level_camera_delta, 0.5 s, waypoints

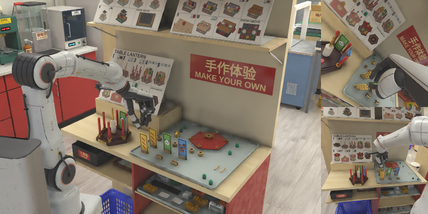R -88 677 1394, 19 97 -16, 63 1 78, 15, tips 21 48 177, 34 84 178, 9 85 178, -14 57 94, -30 56 85. Base. Camera 831, 0 39 92, 100 0 0

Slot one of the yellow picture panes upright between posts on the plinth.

R508508486499500499501t500500500i500500500m500500500l500500500 B500500500
